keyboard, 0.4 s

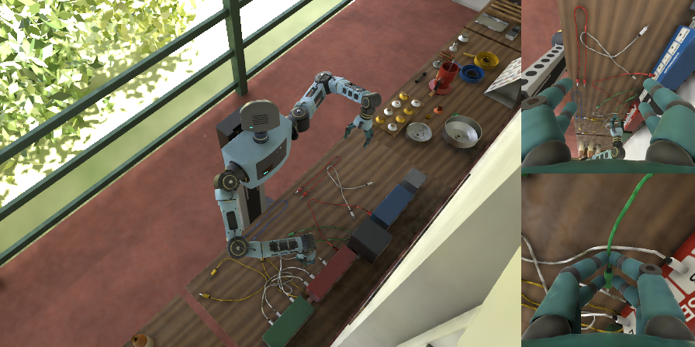R 140 1742 597, 2 100 4, 97 -1 -25, 0, tips 19 -4 132, 19 7 131, -19 11 131, -19 -10 131. L 407 1457 1099, -15 96 -22, 83 0 -56, 88, tips 19 52 131, 19 -52 131, -19 -52 131, -19 52 131. Base. Camera 2594, -4 85 53, 100 5 0

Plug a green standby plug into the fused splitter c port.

R> d9 r8 s6 k5 q34 l1 L> x1
